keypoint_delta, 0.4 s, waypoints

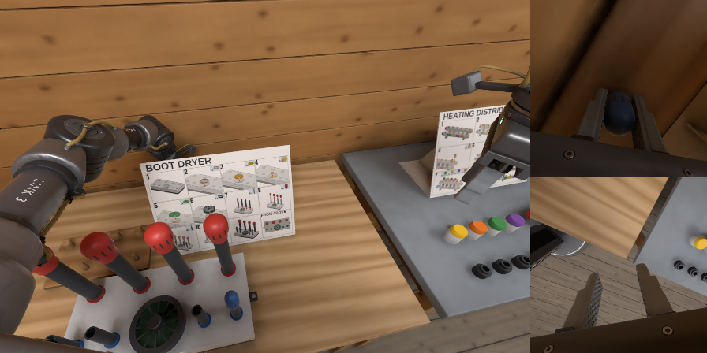R 319 270 236, 0 100 0, 66 0 75, 40. L -300 667 584, 15 98 9, 52 0 -85, 27. Base. Camera 693, 0 73 69, 100 0 0

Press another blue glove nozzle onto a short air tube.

R500500500 L501492499485501524513500478 B500500500
